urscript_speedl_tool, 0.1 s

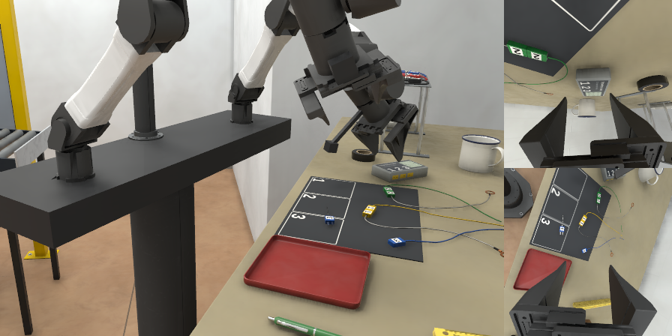R 150 117 650, 44 87 24, 90 -44 -4, 75. L 315 280 969, 65 71 26, -44 7 90, 75. Camera 343, 1 32 95, 100 -2 0

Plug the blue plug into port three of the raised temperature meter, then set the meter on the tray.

speedl(in_tool([0.000, 0.000, 0.000, 0.00, 0.00, 0.00]), a=5) # right
rq_move(0) # right
speedl(in_tool([0.037, 0.044, 0.082, -0.14, -0.04, 0.14]), a=5) # left
rq_move(0) # left
